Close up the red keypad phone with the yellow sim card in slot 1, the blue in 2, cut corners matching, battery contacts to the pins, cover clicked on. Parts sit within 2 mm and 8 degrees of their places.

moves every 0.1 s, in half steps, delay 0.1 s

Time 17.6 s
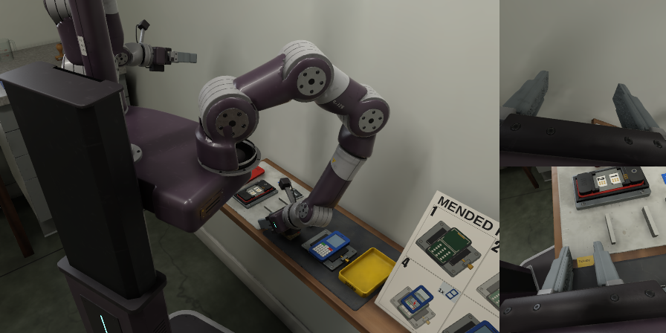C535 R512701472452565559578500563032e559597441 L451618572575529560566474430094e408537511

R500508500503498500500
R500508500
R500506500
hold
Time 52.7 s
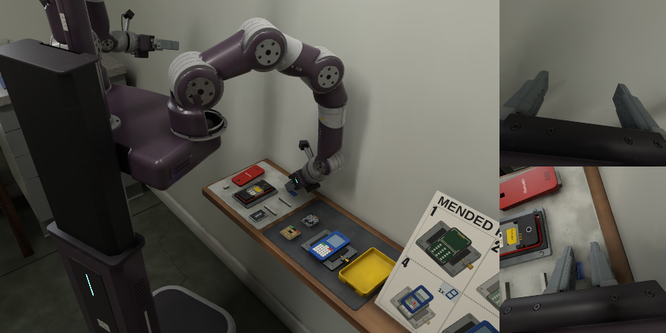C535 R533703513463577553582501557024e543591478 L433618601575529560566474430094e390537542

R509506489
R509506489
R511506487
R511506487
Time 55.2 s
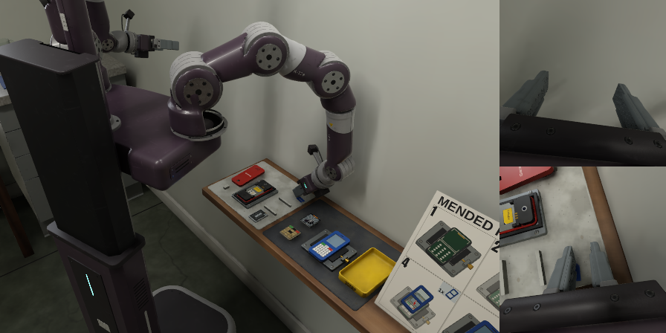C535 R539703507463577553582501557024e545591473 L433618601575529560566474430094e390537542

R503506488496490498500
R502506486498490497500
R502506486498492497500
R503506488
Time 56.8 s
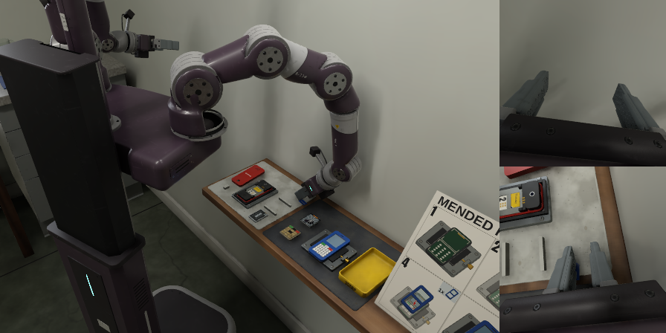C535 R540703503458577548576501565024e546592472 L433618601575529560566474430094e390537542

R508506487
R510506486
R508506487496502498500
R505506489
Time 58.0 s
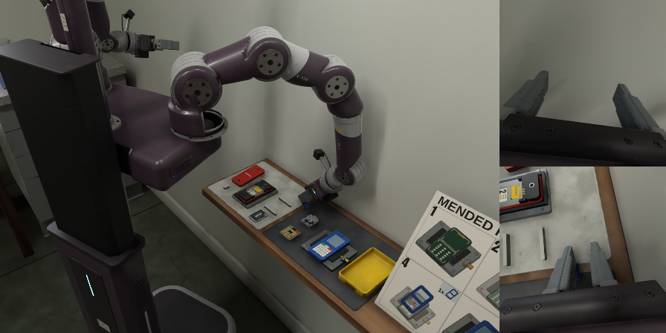C535 R542703500459577549577501564024e547592468 L433618601575529560566474430094e390537542

R497488495501502502500
R493488480505508504500
R491496467508510504500
R494500475504506502500
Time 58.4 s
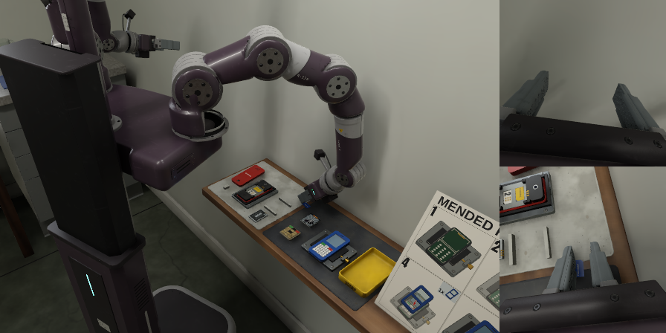C535 R541702497459575552579501561024e547591466 L433618601575529560566474430094e390537542

R497500490
R497500500500500500500
hold
hold
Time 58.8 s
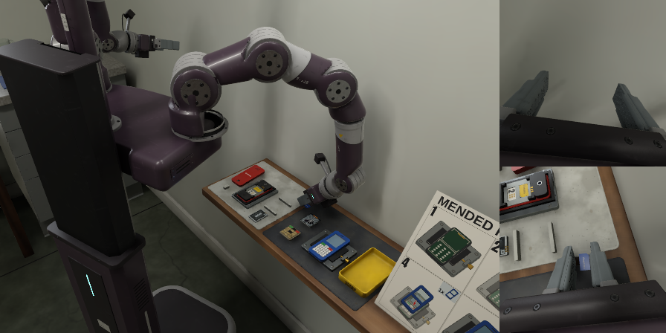C535 R541702495460574554580500560024e547592463 L433618601575529560566474430094e390537542

R499498498
hold
R499502498
R498508501
R498508501
R497506500
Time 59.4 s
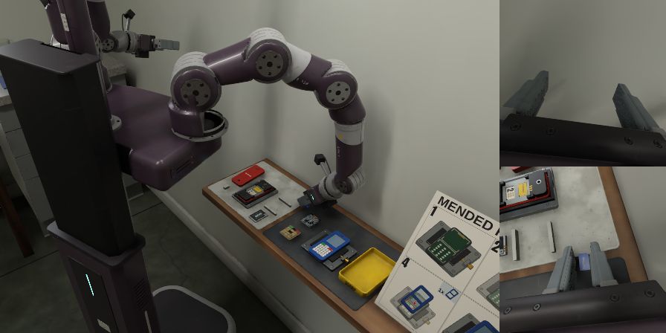C535 R541703495460574554580500560024e547593463 L433618601575529560566474430094e390537542

hold
hold
R497498500
R498496497
R498498497
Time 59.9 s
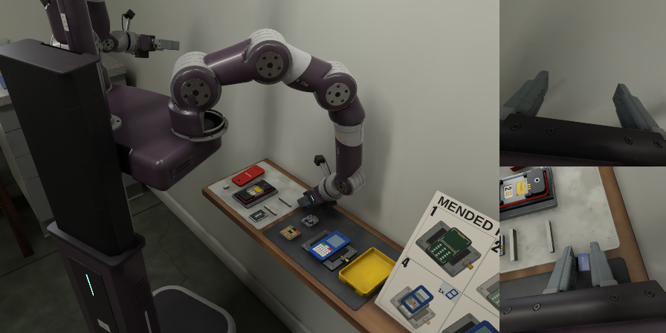C535 R541704495460574554580500560024e547593463 L433618601575529560566474430094e390537542

R496502498
R497502500
hold
hold
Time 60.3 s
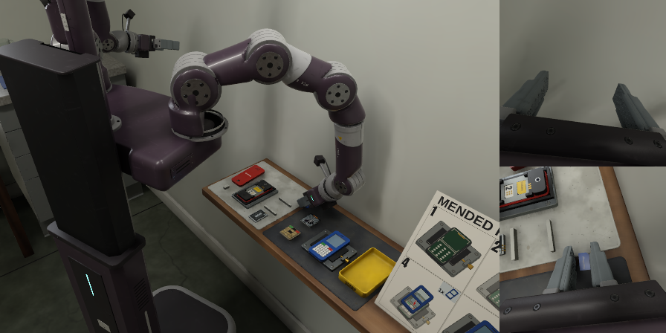C535 R541704495460574554580500560024e547593463 L433618601575529560566474430094e390537542

hold
R497500500500500500490
hold
hold
hold
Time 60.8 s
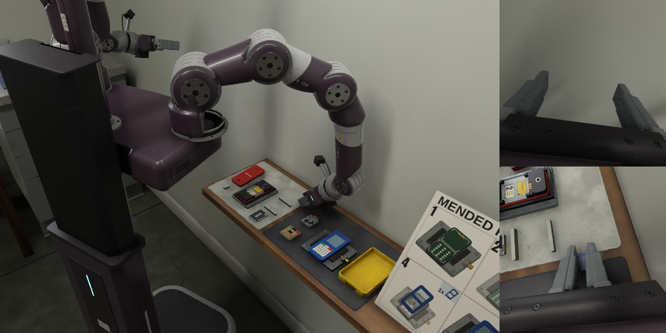C535 R541704495460574554580501560015e547593462 L433618601575529560566474430094e390537542

hold
hold
R500486500
R498474501
R497480500
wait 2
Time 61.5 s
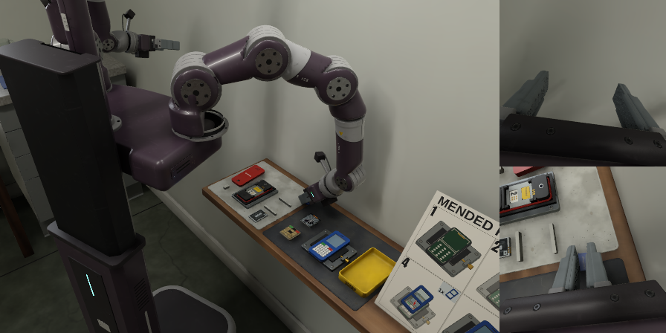C535 R541700495460574553580501560015e547590463 L433618601575529560566474430094e390537542

hold
R485484496500488500500
R469470490500474500500
R452472488499458498500
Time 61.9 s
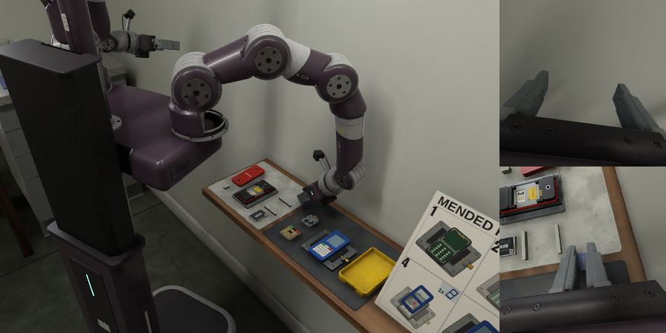C535 R539698494457574551577500564015e547589463 L433618601575529560566474430094e390537542

R440482484499446498500
R437488484500442500500
R440490484499442498500
R440492484499440498500
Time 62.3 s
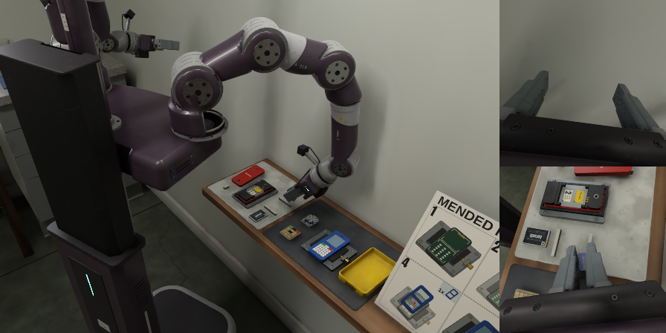C535 R527695491441575531546500589015e546584469 L433618601575529560566474430094e390537542

R442494485498440497500
R443496486498442497500
R447496488498442497500
R458496493499442498500
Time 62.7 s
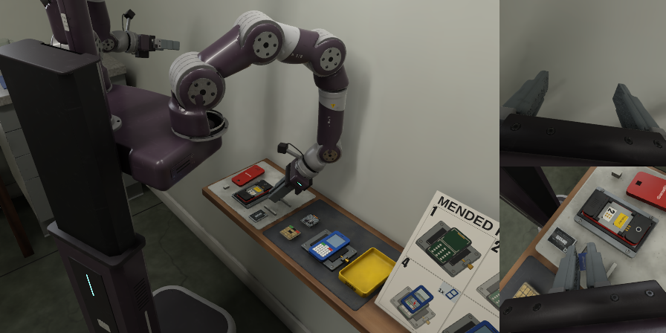C535 R515694488436577503504500600015e542581481 L433618601575529560566474430094e390537542

R463498497499442498500
R466498500499442498500
R468498500500442500500
R474498501500442500500
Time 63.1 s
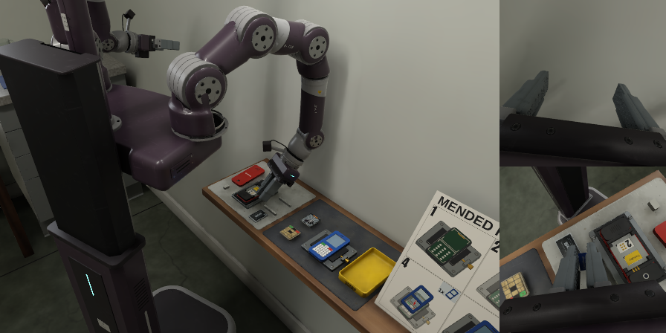C535 R508694488442577475461500592015e535580495 L433618601575529560566474430094e390537542

R478500504500442500500
R481498508500444500500
R485498510500444500500
R489498513500444500500
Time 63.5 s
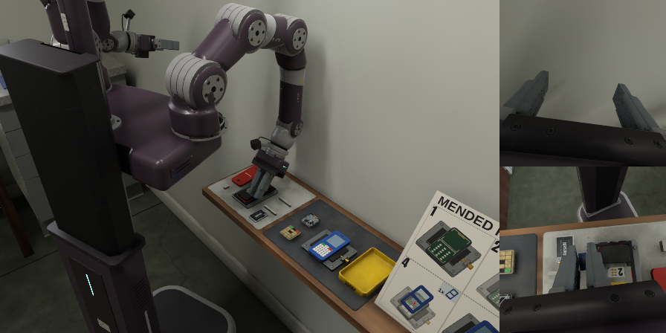C535 R503693489458577453426500567015e524580509 L433618601575529560566474430094e390537542

R493498515500442500500
R496498515498442501500
R497498517498444501500
R497500517499444498500
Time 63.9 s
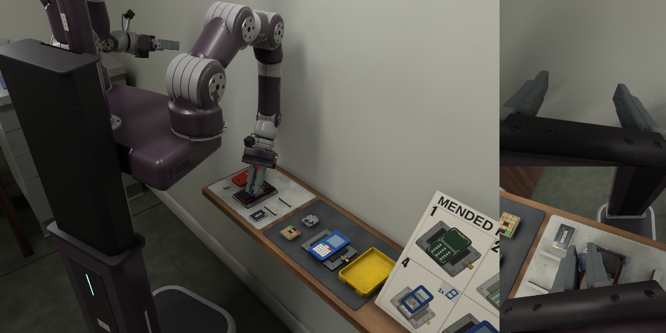C535 R503693492481577439404500529015e510580519 L433618601575529560566474430094e390537542

R499500516499442498500
R500498517497442500500
R501498519497442500500
R503500518499444498500
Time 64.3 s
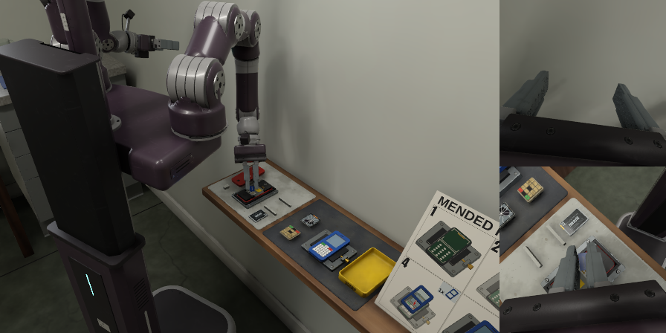C535 R503693496509576435401500486015e496580525 L433618601575529560566474430094e390537542

R506500518499442498500
R504500519499442498500
R504502519499446498500
R503510510499464498500
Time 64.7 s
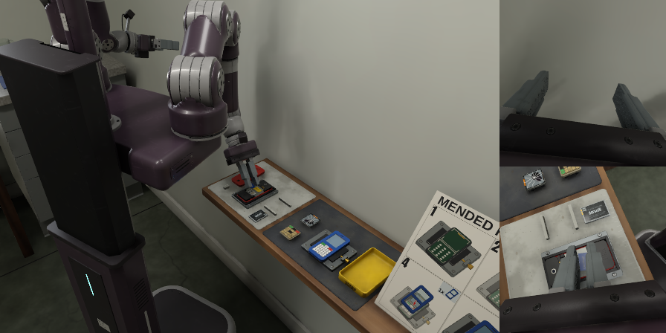C535 R504694501536575445416500445015e483581528 L433618601575529560566474430094e390537542

R501518504500484500500
R502514499
hold
hold
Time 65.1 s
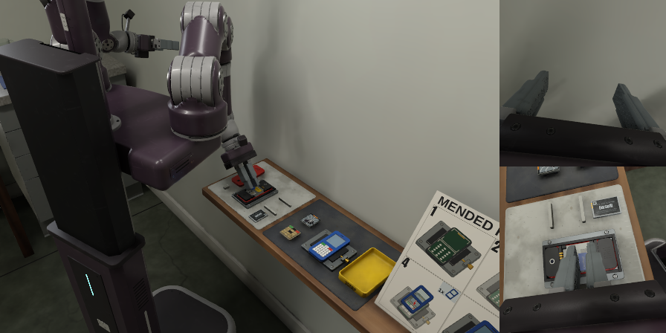C535 R505696502543575449424500436015e479584528 L433618602575529560566474430094e390537542

hold
hold
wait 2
R502500499
hold
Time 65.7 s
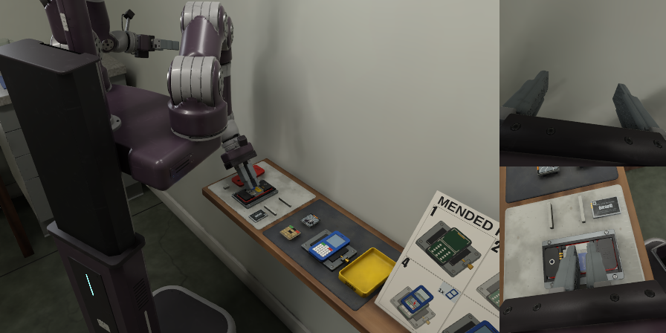C535 R504696502543575449423500436015e479584528 L433618601575529560566474430094e390537542

hold
hold
R504502495500498500500
R510506493
R510508493
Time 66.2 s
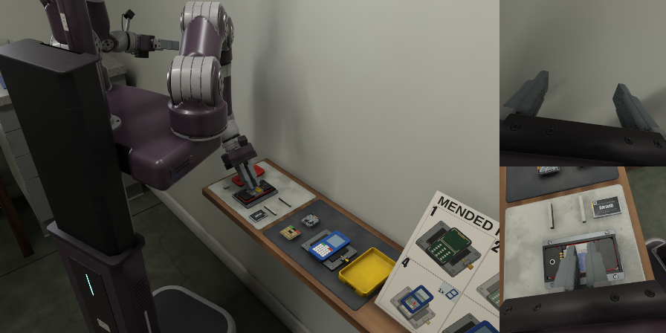C535 R505697502543575449424500435015e479584528 L433618601575529560566474430094e390537542

R508506494502498499500
R505506497
R500506497
hold
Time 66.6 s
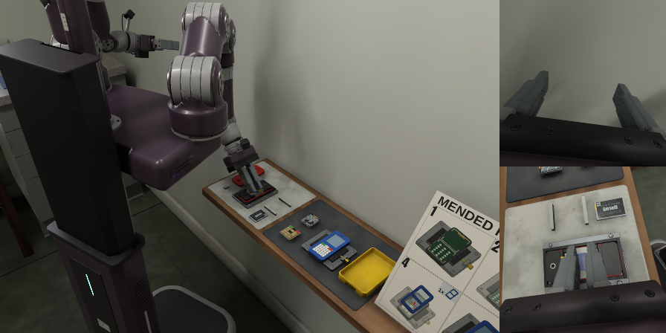C535 R507699501544575450425500434015e480586527 L433618601575529560566474430094e390537542

hold
R500502497500500500503
hold
hold
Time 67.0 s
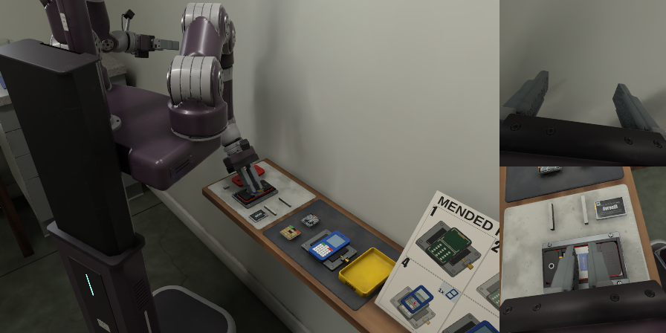C535 R506699501544574450425501434018e480587527 L433618601575529560566474430094e390537542

hold
R500494497501500502512
R500488497
R497490492
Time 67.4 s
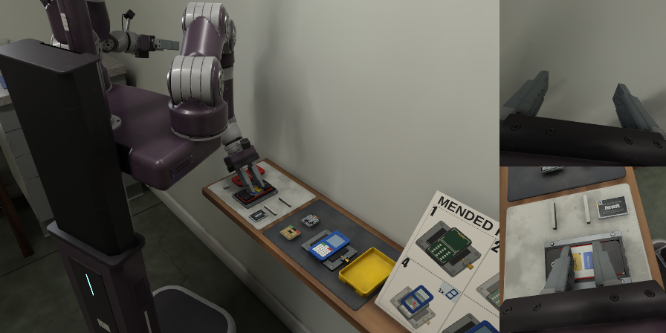C535 R507698502544575450425501434029e480586527 L433618602575529560566474430094e390537542

hold
R497496492
hold
hold
hold
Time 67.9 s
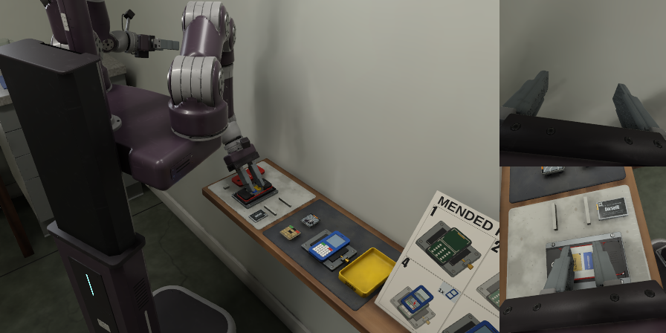C535 R507697502544575451425501434029e480585527 L433618601575529560566474430094e390537542

R498500494
hold
R499500496
hold
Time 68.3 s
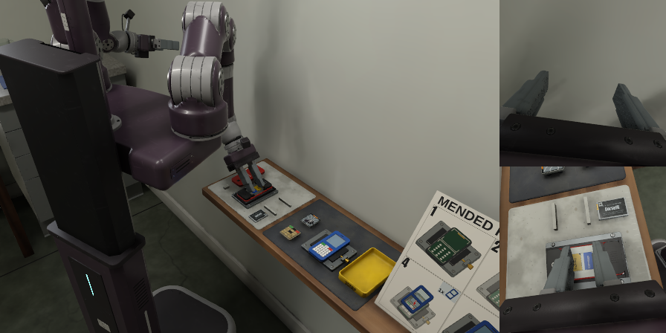C535 R507698502544575451425501434029e480585527 L433618601575529560566474430094e390537542

R499500496
hold
R500500497
hold
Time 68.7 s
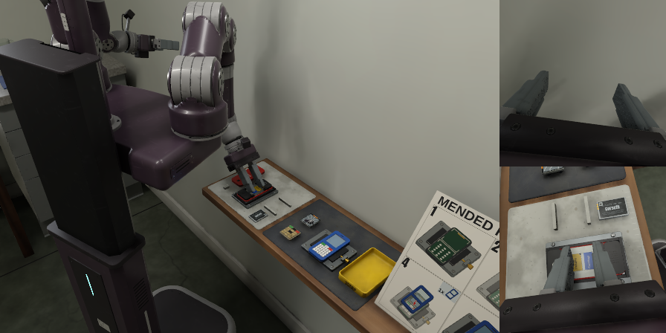C535 R507698502544575450425501434029e480585527 L433618601575529560566474430094e390537542

hold
hold
R502500499
hold
hold
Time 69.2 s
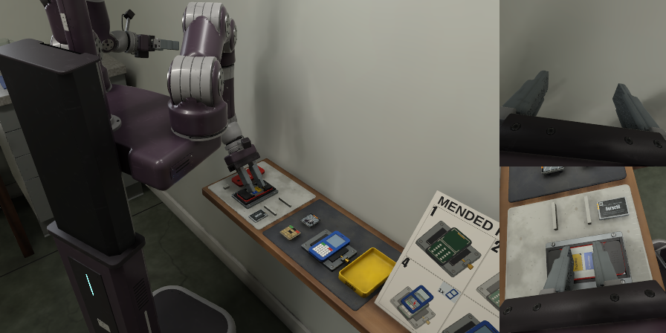C535 R507698502544575450425500434030e481585527 L433618601575529560566474430094e390537542

R499498498
hold
R499498498500500500470
hold
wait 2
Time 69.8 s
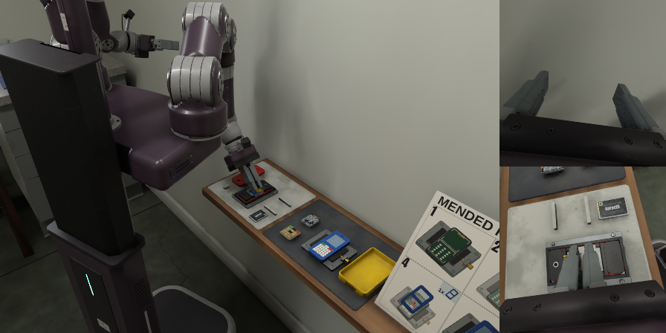C535 R507698502544575450425500434000e481585527 L433618601575529560566474430094e390537542

R502500499
R500504497
R498506497
R494506495
R493504493
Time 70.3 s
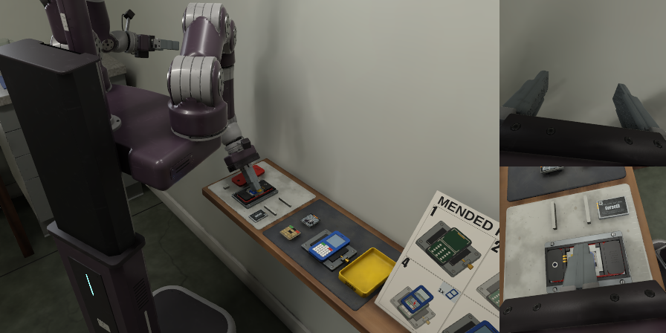C535 R507699502544575450425500434000e480586527 L433618601575529560566474430094e390537542

R491504491
R491504491
R492504489
R492498489
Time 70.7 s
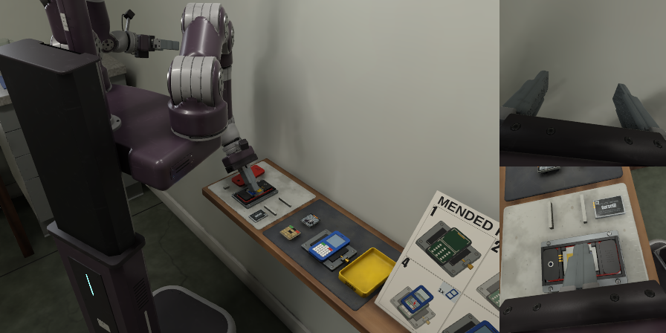C535 R506699501544574450425501434000e479586527 L433618601575529560566474430094e390537542

R493490490
R499482496
hold
R502496499500500500538
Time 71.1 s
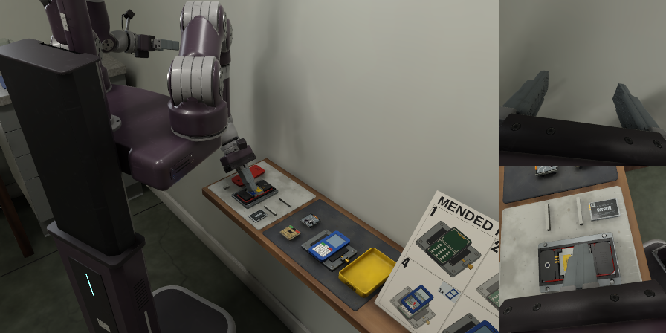C535 R504697500544575450425500434000e478584527 L433618601575529560566474430094e390537542

hold
R500498497
hold
hold
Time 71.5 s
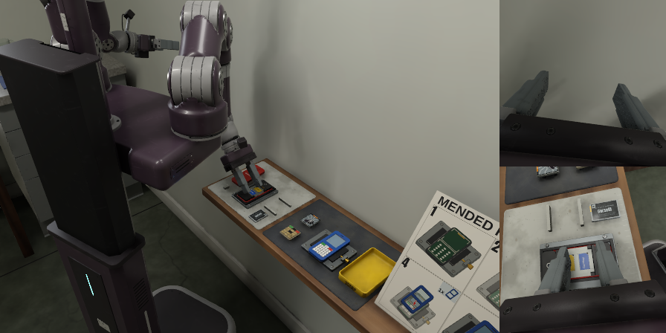C535 R505697500544575450425500434038e478584527 L433618602575529560566474430094e390537542

hold
R501484492501514502500
R502472482501530502500
R503480473504544502500
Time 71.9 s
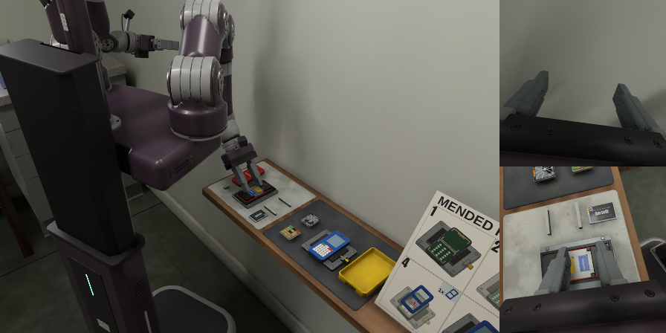C535 R505694499540575448420500440038e480582527 L433618602575529560566474430094e390537542

R506492467505554504506
R504500465505558504500
R504500465507558503500
R504500465506560501500
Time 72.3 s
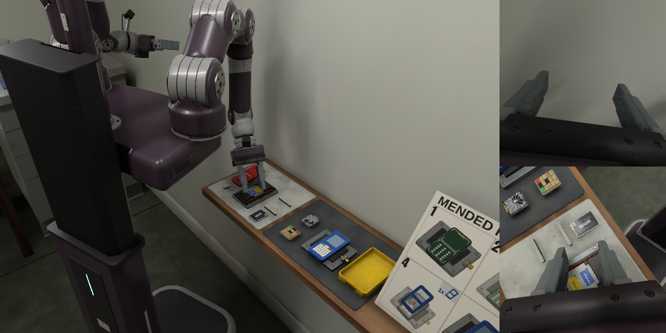C535 R505693493515578439403500476044e492579525 L433618601575529560566474430094e390537542

R504500468506560501500
R504500468507558500500
R504498468507558500500
R503498466506558498500
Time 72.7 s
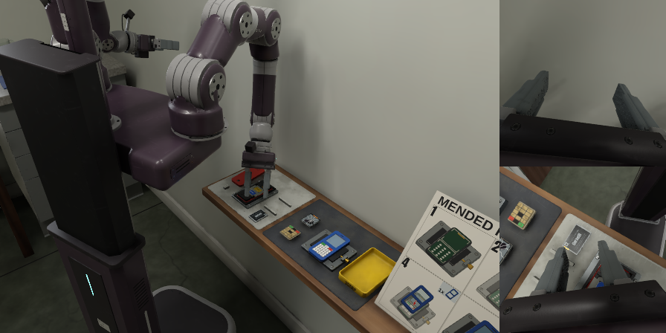C535 R505693486488581442402500520044e508577518 L433618601575529560566474430094e390537542

R502500469506558498500
R502500469506560498500
R503502470505558497500
R504518475502548496500
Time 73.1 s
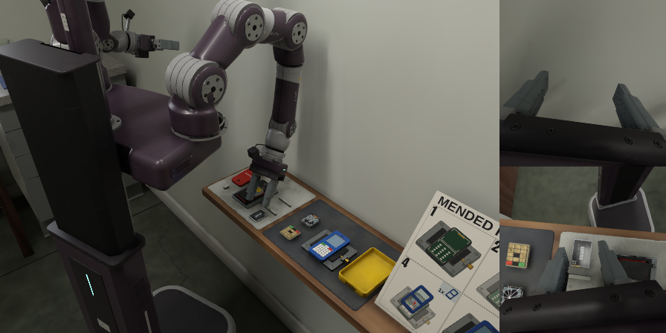C535 R506693479466584457421500561044e523575506 L433618601575529560566474430094e390537542

R502532482502536496500
R500528490502520499500
R500518497
hold
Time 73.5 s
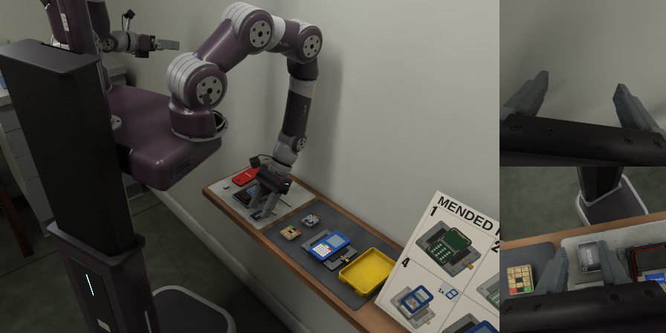C535 R506699476458584466437500578044e531580497 L433618601575529560566474430094e390537542

hold
hold
hold
R493506500
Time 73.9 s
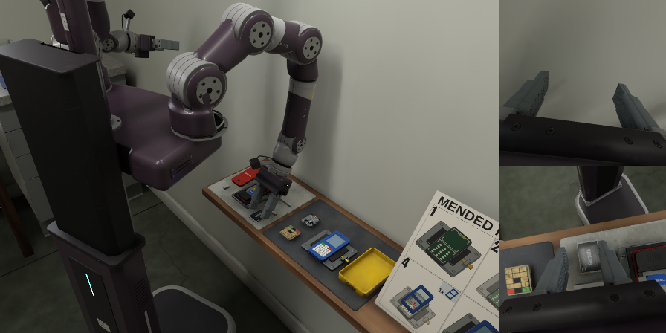C535 R506699476459585466437500577044e531581497 L433618601575529560566474430094e390537542

R490514503
R490516503
R493512500502500499500
R497506500
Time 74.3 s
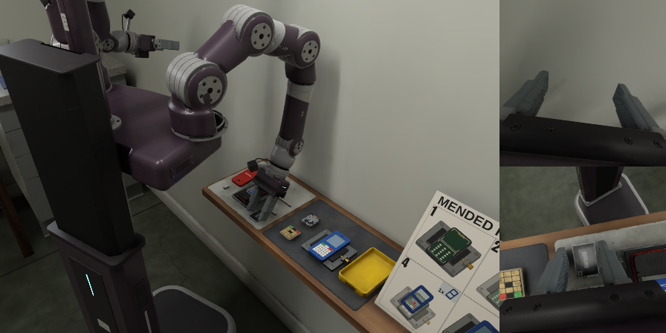C535 R504702477459585466436500577044e530584499 L433618601575529560566474430094e390537542

hold
hold
R499498498500500500485
hold
hold
